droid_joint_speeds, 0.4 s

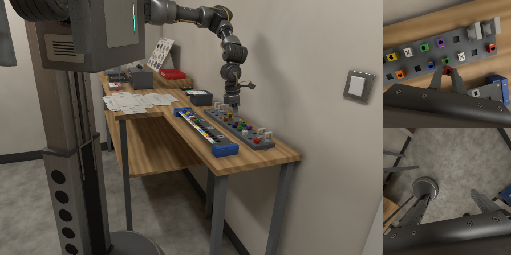R joints 4 131 -8 114 -68 36 116, 329 -560 447, 0 0 -100, 0 -100 0, 110. L joints 88 42 -124 106 -52 -22 -23, 502 319 84, 21 3 -98, 12 -99 0, 22. Torso joints 917. Base. Camera 558 -823 479, -21 91 -37, 97 24 3

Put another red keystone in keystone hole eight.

[0.00, 0.00, 0.00, 0.00, 0.00, 0.00, 0.00, 0.00, -0.15, 0.50, -0.01, 0.68, 0.19, -0.30, -1.52, 0.89, 0.001, 0.000, 0.000, 0.000]
